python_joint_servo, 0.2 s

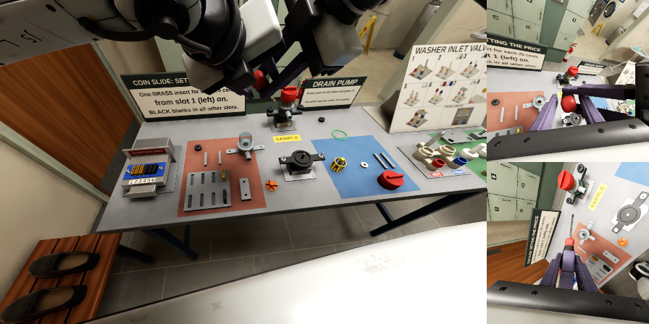R joints 108 53 -74 120 -87 81 145, 469 -134 285, 50 32 -80, -81 -16 -57, 33. L joints 104 15 -78 109 -113 71 100, 471 -130 281, 56 -52 -64, -20 -84 51, 52. Torso joints 369. Base. Head -13 52. Camera 144 -17 451, 61 -14 -78, -22 -98 0
right.servo_j([1.883, 0.928, -1.285, 2.088, -1.518, 1.421, 2.535])
right.gripper.move(0.033)
left.servo_j([1.814, 0.253, -1.364, 1.901, -1.979, 1.232, 1.741])
left.gripper.move(0.052)
torso.move(0.369)
base.move(0.000, 0.000, 0.000)
head.move(-0.221, 0.900)

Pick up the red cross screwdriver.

right.servo_j([1.883, 0.928, -1.284, 2.089, -1.518, 1.421, 2.535])
right.gripper.move(0.023)
left.servo_j([1.805, 0.244, -1.373, 1.888, -1.996, 1.221, 1.740])
